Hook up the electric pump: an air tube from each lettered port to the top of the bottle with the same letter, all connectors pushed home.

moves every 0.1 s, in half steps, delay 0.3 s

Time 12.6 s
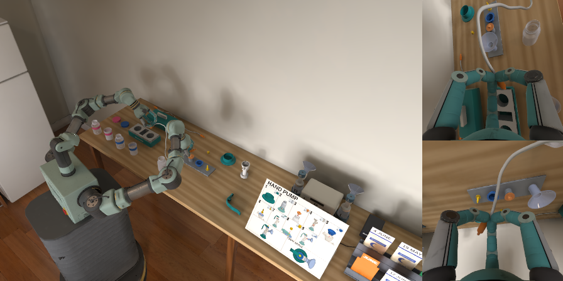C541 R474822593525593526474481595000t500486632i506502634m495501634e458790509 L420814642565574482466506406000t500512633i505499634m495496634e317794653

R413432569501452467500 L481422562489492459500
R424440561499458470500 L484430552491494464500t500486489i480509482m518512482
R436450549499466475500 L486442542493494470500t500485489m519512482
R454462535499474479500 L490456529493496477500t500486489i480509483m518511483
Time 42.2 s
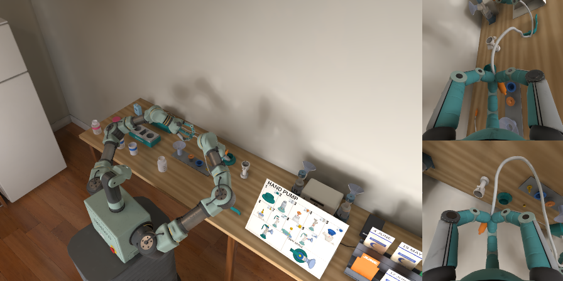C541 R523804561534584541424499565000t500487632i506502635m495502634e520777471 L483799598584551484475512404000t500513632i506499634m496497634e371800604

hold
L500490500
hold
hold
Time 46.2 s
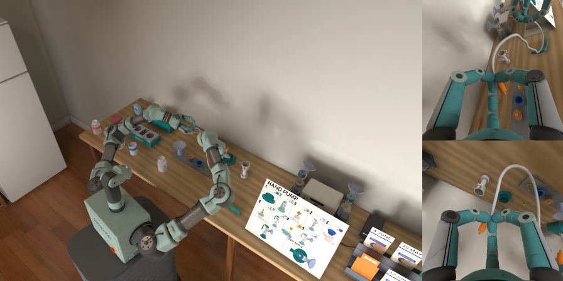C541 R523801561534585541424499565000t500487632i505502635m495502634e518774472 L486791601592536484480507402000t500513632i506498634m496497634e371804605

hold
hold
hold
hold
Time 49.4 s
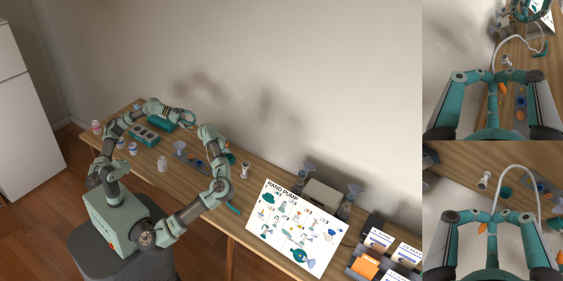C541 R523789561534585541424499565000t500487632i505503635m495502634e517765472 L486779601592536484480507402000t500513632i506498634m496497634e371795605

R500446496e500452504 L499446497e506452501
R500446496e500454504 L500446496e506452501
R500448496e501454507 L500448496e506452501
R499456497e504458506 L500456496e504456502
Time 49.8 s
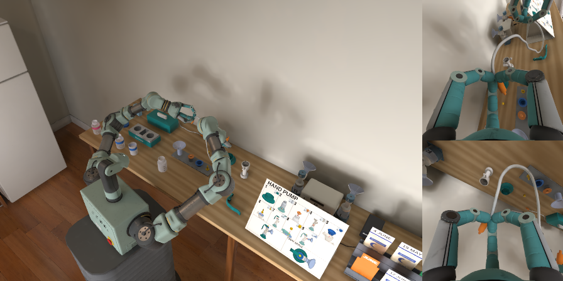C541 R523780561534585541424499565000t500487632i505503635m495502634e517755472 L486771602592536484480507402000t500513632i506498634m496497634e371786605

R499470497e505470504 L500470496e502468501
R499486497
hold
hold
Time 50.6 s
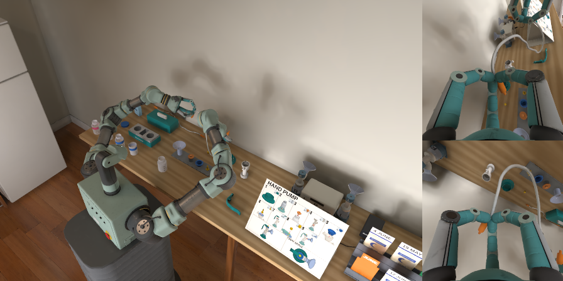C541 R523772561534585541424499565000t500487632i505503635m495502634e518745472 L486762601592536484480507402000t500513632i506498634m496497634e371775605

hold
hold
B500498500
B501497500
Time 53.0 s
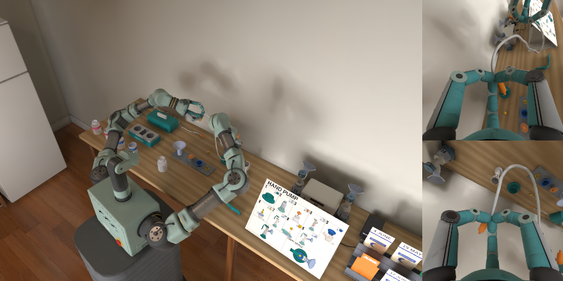C541 R535772554533585541423499564000t500487631i505503635m495502635e531745465 L498762594592536485481507402000t500513632i506498634m496497634e382775596

B502491501
B502491501
B502492501
B502493501
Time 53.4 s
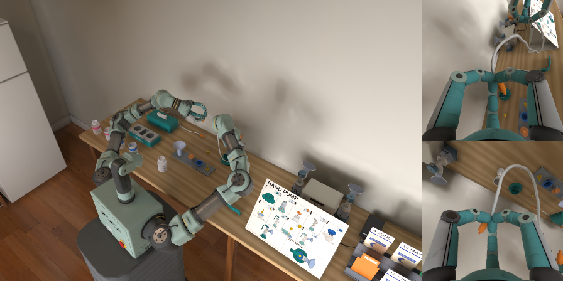C541 R539772552533585542423499564000t500487631i505503635m495502635e535745463 L501762592592536485481507402000t500513632i506498634m496497634e385775594

B502494501
B502494501
B501495501
B501496501
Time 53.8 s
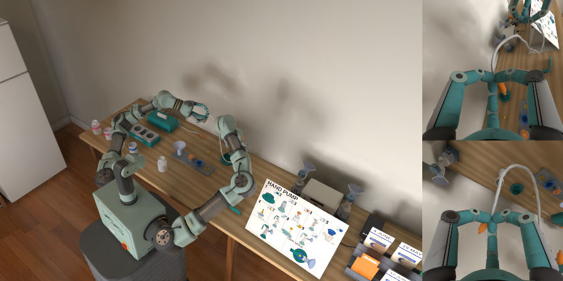C541 R541772551533585542423499563000t500487631i505503635m495502635e538745462 L503762591592536485482507402000t500513632i506498634m496497634e388775592

hold
B501498500
hold
hold
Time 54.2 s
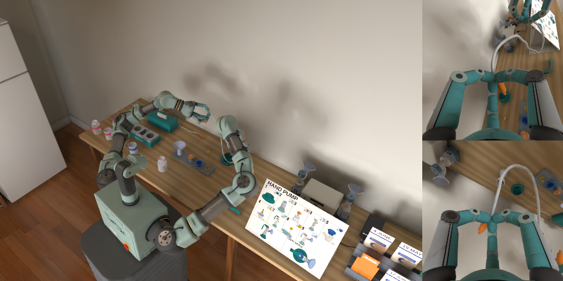C541 R543772550533585542422499563000t500487631i505503635m495502635e539745461 L505762590592536486482507402000t500513632i506498634m496497634e389775591

B500499500
B500498500
B501496500
B501495501
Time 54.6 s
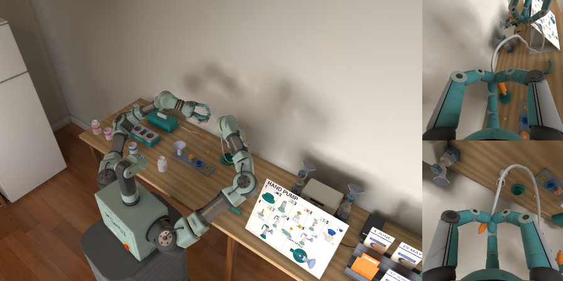C541 R543772550533585542422499563000t500487631i505503635m495502635e540745461 L505762590592536486482507402000t500513632i506498634m496497634e390775591

B501494501
B501494501
B502493500
B502492501
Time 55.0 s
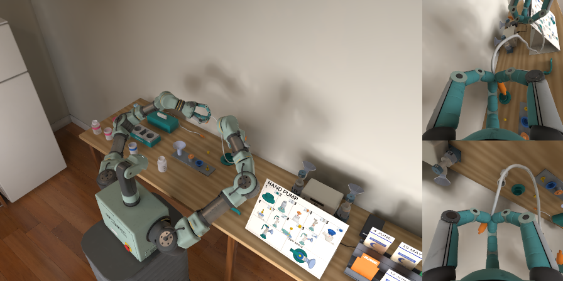C541 R544772550533585542422499563000t500487631i505503635m495502635e541745460 L506762589592536486482507402000t500513632i506498634m496497634e391775590

B502491501
B502491501
B503490501
B503490501
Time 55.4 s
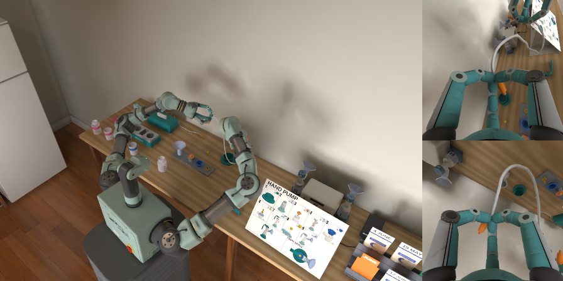C541 R546772548533585542422499563000t500487631i505503635m495502635e543745459 L508762588592536486482507402000t500513632i506498634m496497634e393775589

B503489502
B503489502
B503489502
B503489501
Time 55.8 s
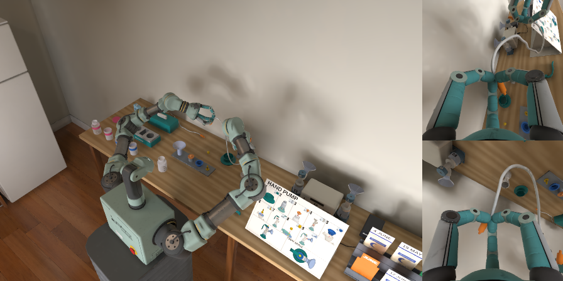C541 R550772547533585542422499563000t500487631i505503635m495502635e547745458 L512762586592536486482507402000t500513632i506498634m496497634e396775587

B502489501
B503488501
B503488501
B503489501
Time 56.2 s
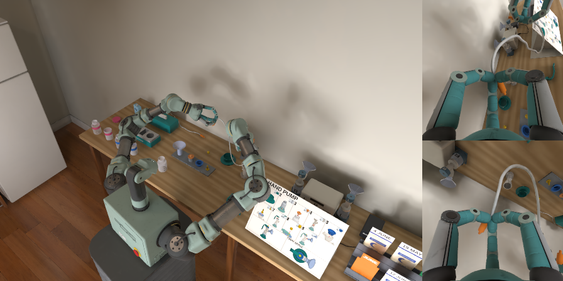C541 R553772545533585542422499562000t500487631i505503635m495502635e551745456 L515762584592536487483507402000t500513632i506498634m496497634e399775584

B502490502
B502490502
B503490501
B503490501
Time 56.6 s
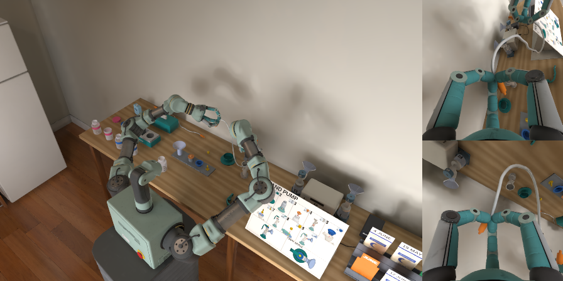C541 R557772543532585542422499562000t500487631i505503635m495502635e555745454 L519762582592536487483507402000t500513632i506498634m496497634e403775582

B502491501
B501492501
B502493501
B502494501
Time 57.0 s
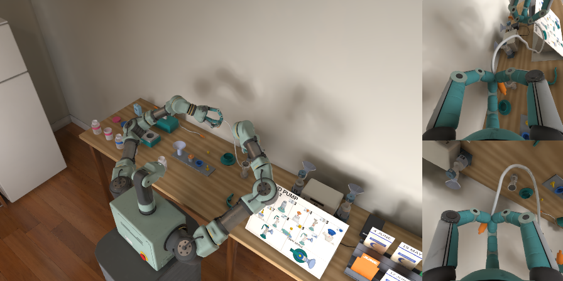C541 R560772542532585542421499562000t500487631i505503635m495502635e558745452 L522762581592536487484507402000t500513632i506498634m496497634e406775580

B502495501
B501496500
B501496500
hold
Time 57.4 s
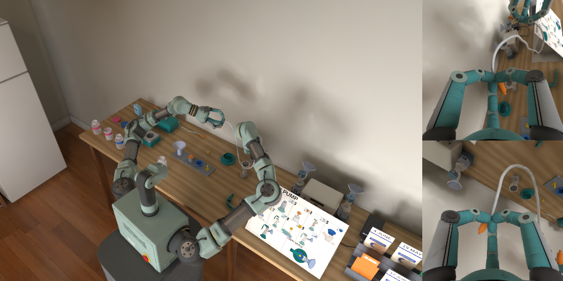C541 R563772540532585542421499562000t500487631i505503635m495502635e561745451 L524762579592536487484507402000t500513632i506498634m496497634e408775578

B500498500
hold
hold
B500499501
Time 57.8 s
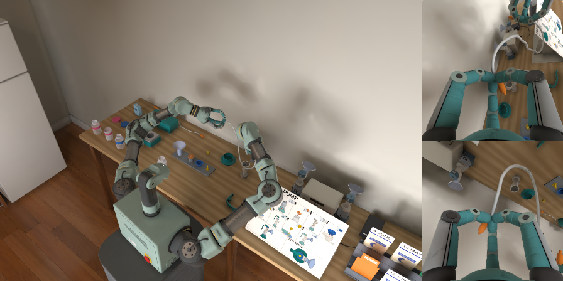C541 R564772540532585542421499561000t500487631i505503635m495502635e562745451 L525762579592536487484507402000t500513632i506498634m496497634e410775577

B501497501
B501496501
B501495500
B501495500
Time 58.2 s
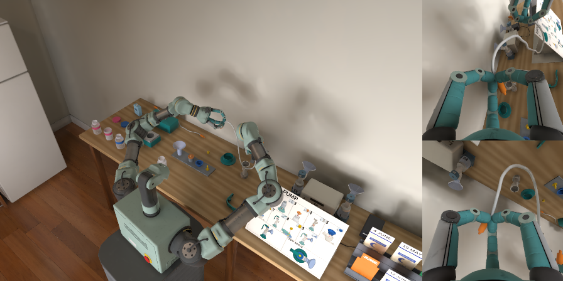C541 R564772540532585542421499561000t500487631i505503635m495502635e563745450 L525762579592536488484507402000t500513632i506498634m496497634e410775577

B502494501
B502493501
B502492501
B502491501
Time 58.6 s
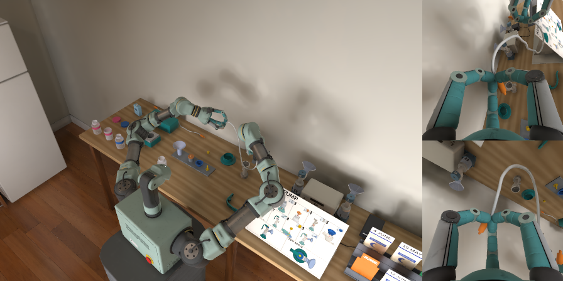C541 R566772539532585542421499561000t500487631i505503635m495502635e564745450 L527762578592536488484507402000t500513632i506498634m496497634e411775576

B503490501
B503490501
B503490501
B502489501
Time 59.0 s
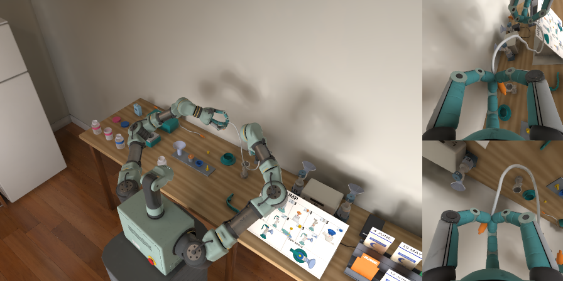C541 R568772538532585543421499561000t500487631i505503635m495502635e567745449 L529762577592536488484507401000t500513632i506498634m496497634e413775575

B502488502
B503489502
B503489502
B503489501
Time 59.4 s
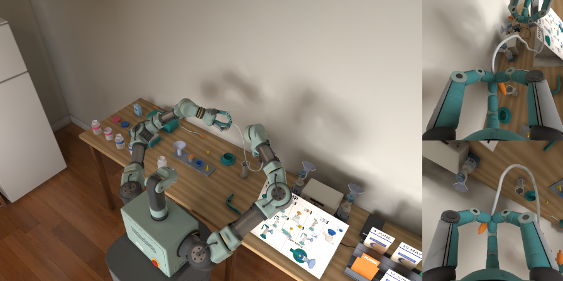C541 R572772536532585543421499561000t500487631i505503635m495502635e571745447 L533762575592536488485507401000t500513632i506498634m496497634e417775573

B503488501
B503489501
B503489501
B502489501
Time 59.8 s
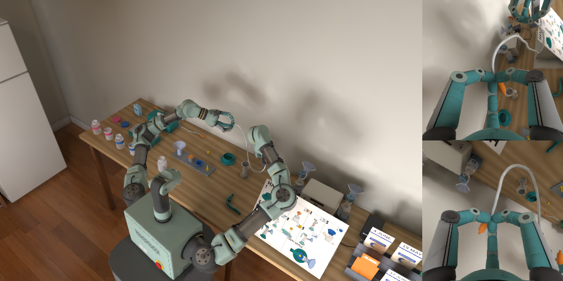C541 R575772534532585543420499560000t500487631i505503635m495502635e575745445 L536762573592536489485507401000t500513632i506498634m496497634e420775570

B502490501
B502490502
B503491501
B502492501
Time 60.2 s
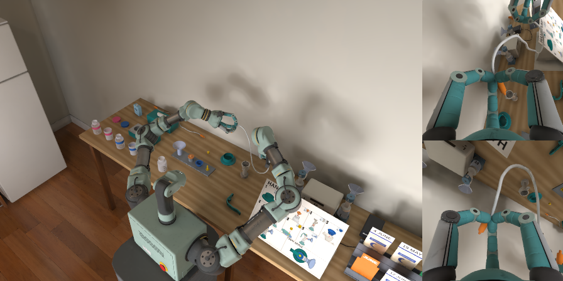C541 R579772533531585543420499560000t500487631i505503635m495502635e579745443 L540762571592536489485507401000t500513632i506498634m496497634e424775568

B502493501
B501493501
B502494501
B501495500
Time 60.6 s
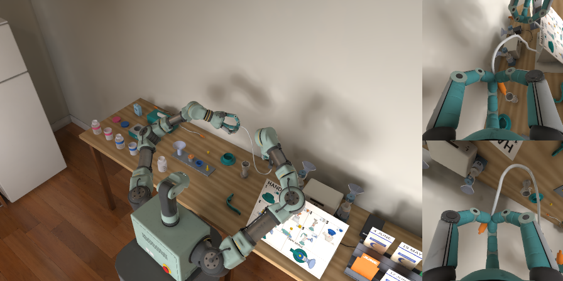C541 R582772531531585543420499560000t500487631i505503635m495502635e582745442 L543762569593536489486507401000t500513632i506498634m496497634e427775566

B501496500
hold
B501498501
hold
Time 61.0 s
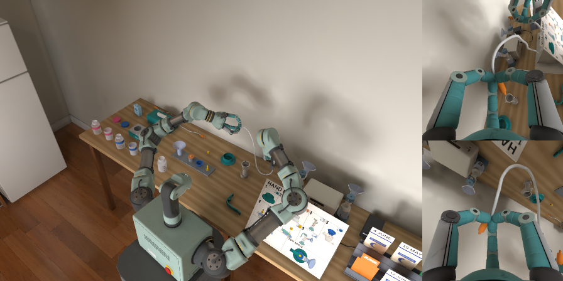C541 R584772530531585543420499560000t500487631i505503635m495502635e584745441 L544762568593536489486507401000t500513632i506498634m496497634e429775565

B502492501
B504483502
B506475503
B505479503
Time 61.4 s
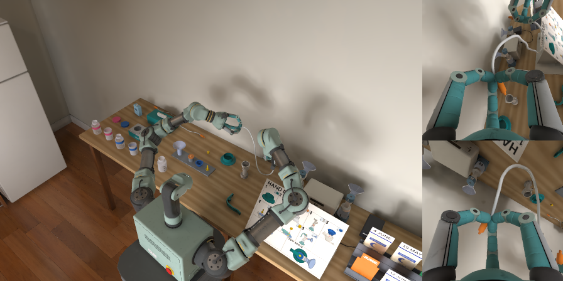C541 R584772530531585543420499560000t500487631i505503635m495502635e585745441 L545762568593536490486507401000t500513632i506498634m496497634e429775564

hold
B501497500
B501499500
B501498501
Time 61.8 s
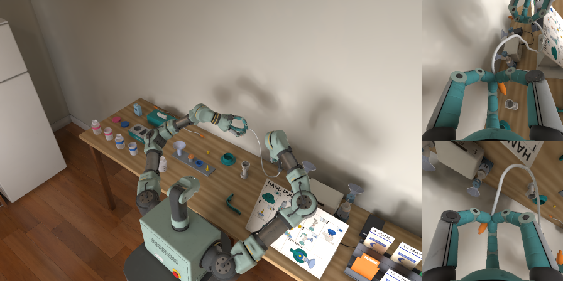C541 R593772526530585544419498559000t500487631i505503635m495502635e592745437 L553762564592537490487507401000t500513632i506498634m496497634e436775560

B501497501
B502495500
B503493500
B503491501
